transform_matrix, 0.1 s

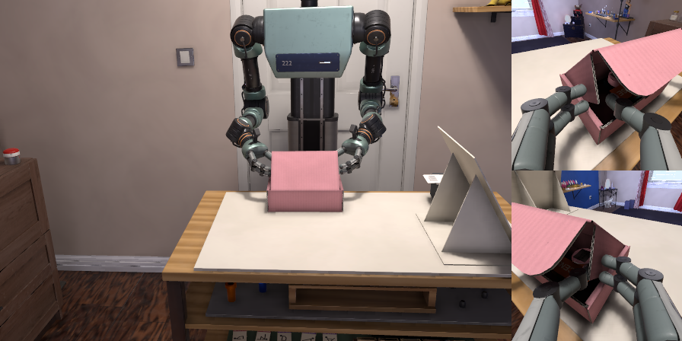R 450 -86 108, 70 61 -37, 66 -75 0, 5, tips 0 -10 146, 12 14 147, -12 10 145. L 412 125 113, 80 -47 -38, -51 -86 0, 22, tips 0 20 146, 12 -21 146, -12 -17 146. Base. Camera 1880 166 592, -93 -20 -32, -20 98 -3
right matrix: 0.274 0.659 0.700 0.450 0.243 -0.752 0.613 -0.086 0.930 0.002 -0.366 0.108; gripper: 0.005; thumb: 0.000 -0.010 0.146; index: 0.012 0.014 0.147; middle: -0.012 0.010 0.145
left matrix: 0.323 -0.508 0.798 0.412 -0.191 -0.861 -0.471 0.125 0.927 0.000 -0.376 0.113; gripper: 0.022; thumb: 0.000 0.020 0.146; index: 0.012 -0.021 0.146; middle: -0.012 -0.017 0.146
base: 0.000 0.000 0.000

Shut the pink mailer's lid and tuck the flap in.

right matrix: 0.277 0.668 0.691 0.450 0.252 -0.744 0.619 -0.085 0.927 0.003 -0.375 0.105; gripper: 0.000; thumb: 0.000 -0.005 0.143; index: 0.012 0.007 0.145
left matrix: 0.288 -0.616 0.733 0.390 -0.234 -0.788 -0.570 0.140 0.929 -0.008 -0.371 0.116; gripper: 0.024; thumb: 0.000 0.021 0.145; index: 0.012 -0.021 0.147; middle: -0.012 -0.019 0.146
